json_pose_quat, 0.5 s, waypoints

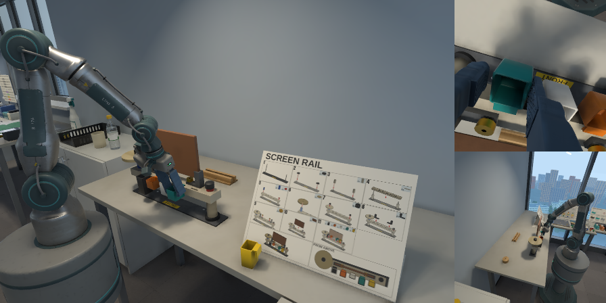R 384 -102 110, 23 5 -97, -25 97 -1, 53. Base. Camera 5 -1028 588, 54 77 -34, 80 -59 -7
{"arm": {"position": [0.384, -0.102, 0.110], "rotation": [0.120, -0.125, 0.985, 0.011], "gripper": 0.053}, "base": [0.000, 0.000, 0.000]}

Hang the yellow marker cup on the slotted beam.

{"arm": {"position": [0.383, -0.100, 0.129], "rotation": [0.119, -0.125, 0.985, 0.011], "gripper": 0.052}}
